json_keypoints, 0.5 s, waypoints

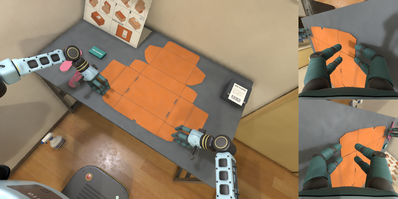R 548 -217 805, 0 67 -74, 0 74 67, 30, tips 19 -23 131, 19 23 131, -19 23 131, -19 -23 131. L 547 221 805, 0 -67 -74, 0 74 -67, 29, tips 19 23 131, 19 -23 131, -19 -23 131, -19 23 131. Base. Camera 273 -131 1564, 42 15 -90, 52 -85 11
{"right": {"points": [547.9, -297.7, 894.6, 547.7, -235.8, 788.8, 547.7, -198.9, 822.1], "thumb": [18.6, -23.0, 131.1], "index": [18.6, 22.9, 131.3], "middle": [-18.6, 22.9, 131.3], "ring": [-18.6, -22.9, 131.3]}, "left": {"points": [547.2, 301.7, 894.2, 547.4, 239.7, 788.5, 547.4, 203.0, 821.7], "thumb": [18.6, 22.6, 131.2], "index": [18.6, -23.0, 131.1], "middle": [-18.6, -23.0, 131.1], "ring": [-18.6, 23.1, 131.1]}, "base": [0.0, 0.0, 0.000]}

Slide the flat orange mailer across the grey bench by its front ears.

{"right": {"points": [547.6, -295.0, 875.3, 547.2, -233.9, 769.1, 547.2, -196.6, 802.3], "thumb": [18.6, -23.6, 131.1], "index": [18.6, 23.9, 131.4], "middle": [-18.6, 23.9, 131.4], "ring": [-18.6, -23.9, 131.4]}, "left": {"points": [546.4, 301.4, 874.7, 547.3, 239.7, 768.8, 547.4, 202.7, 802.0], "thumb": [18.6, 23.2, 131.0], "index": [18.6, -23.1, 131.5], "middle": [-18.6, -23.1, 131.5], "ring": [-18.6, 23.2, 131.4]}, "base": [-0.8, 0.5, 0.000]}
